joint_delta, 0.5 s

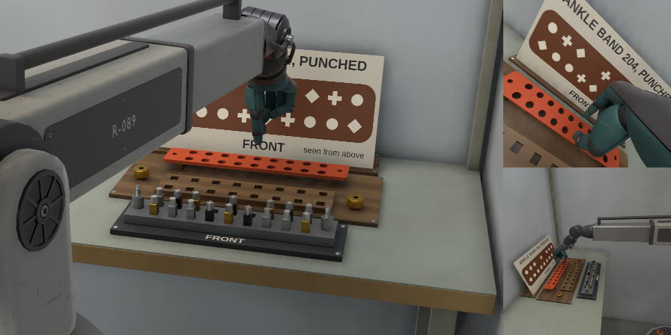R joints -13 85 246 7 -49 -12, 853 216 85, 0 0 -100, 93 37 0, 11, tips 15 26 122, 15 68 123, 6 36 87, -9 31 78, -18 32 70. Torso joints 696. Base. Camera -280 -465 604, 78 48 -41, 53 -84 3

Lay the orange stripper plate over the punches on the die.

R492489514493512510501t500500500i500500500m500500500r500499499l500500500
